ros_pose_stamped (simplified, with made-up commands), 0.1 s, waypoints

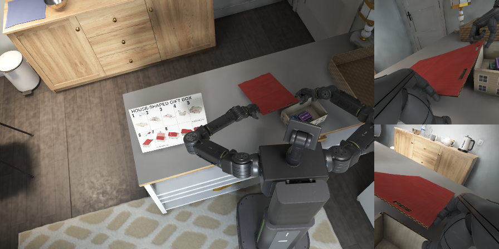R 567 -177 855, -12 40 -91, 89 44 7, 18, tips 13 18 105, 13 60 105, 5 36 62, -8 34 56, -18 33 50. L 493 68 854, -11 -48 -87, -94 33 -7, 17, tips 12 -18 105, 12 -58 105, 5 -36 62, -8 -33 56, -18 -33 50. Base. Camera -514 307 2518, 50 9 -86, -2 -99 -12
right_pose: {position: {x: 0.5674, y: -0.1774, z: 0.8551}, orientation: {x: -0.510, y: -0.834, z: -0.141, w: 0.160}}
right_gripper: {position: 0.0177}
right_thumb: {thumb_x: 0.0127, thumb_y: 0.0181, thumb_z: 0.1045}
right_index: {index_x: 0.0129, index_y: 0.0604, index_z: 0.1050}
right_middle: {middle_x: 0.0051, middle_y: 0.0364, middle_z: 0.0623}
right_ring: {ring_x: -0.0082, ring_y: 0.0342, ring_z: 0.0559}
right_little: {little_x: -0.0180, little_y: 0.0327, little_z: 0.0504}
left_pose: {position: {x: 0.4929, y: 0.0675, z: 0.8543}, orientation: {x: 0.553, y: -0.793, z: 0.171, w: 0.187}}
left_gripper: {position: 0.0165}
left_thumb: {thumb_x: 0.0125, thumb_y: -0.0182, thumb_z: 0.1047}
left_index: {index_x: 0.0122, index_y: -0.0584, index_z: 0.1050}
left_middle: {middle_x: 0.0053, middle_y: -0.0363, middle_z: 0.0622}
left_ring: {ring_x: -0.0084, ring_y: -0.0333, ring_z: 0.0560}
left_little: {little_x: -0.0183, little_y: -0.0326, little_z: 0.0501}
base: {forward: 0.0000, left: 0.0000, turn_left: 0.000}

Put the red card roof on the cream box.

right_pose: {position: {x: 0.5541, y: -0.2057, z: 0.8622}, orientation: {x: -0.510, y: -0.833, z: -0.141, w: 0.165}}
right_gripper: {position: 0.0188}
right_thumb: {thumb_x: 0.0131, thumb_y: 0.0178, thumb_z: 0.1047}
right_index: {index_x: 0.0143, index_y: 0.0609, index_z: 0.1053}
right_middle: {middle_x: 0.0050, middle_y: 0.0363, middle_z: 0.0616}
right_ring: {ring_x: -0.0082, ring_y: 0.0343, ring_z: 0.0559}
right_little: {little_x: -0.0179, little_y: 0.0326, little_z: 0.0494}
left_pose: {position: {x: 0.4780, y: 0.0324, z: 0.8619}, orientation: {x: 0.552, y: -0.795, z: 0.172, w: 0.185}}
left_gripper: {position: 0.0199}
left_thumb: {thumb_x: 0.0123, thumb_y: -0.0173, thumb_z: 0.1047}
left_index: {index_x: 0.0128, index_y: -0.0660, index_z: 0.1053}
left_middle: {middle_x: 0.0052, middle_y: -0.0364, middle_z: 0.0622}
left_ring: {ring_x: -0.0085, ring_y: -0.0335, ring_z: 0.0564}
left_little: {little_x: -0.0179, little_y: -0.0325, little_z: 0.0515}
base: {forward: 0.0003, left: 0.0003, turn_left: 0.000}
